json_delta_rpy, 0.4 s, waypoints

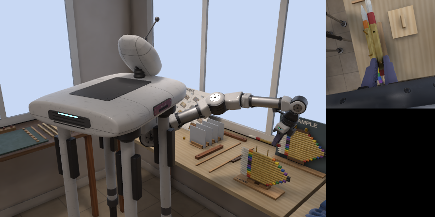R 471 -557 1033, 12 34 -93, 94 -33 0, 13. Base. Camera -921 -713 1665, 83 45 -33, 48 -88 -1

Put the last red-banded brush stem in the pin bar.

{"arm": {"position": {"x": -8.9, "y": 10.1, "z": -3.0}, "rotation": {"roll": -0.1, "pitch": 0.0, "yaw": -0.1}, "grip": 0.00}, "base": {"forward": 0.1, "left": 0.1, "turn_left": 0.0}}
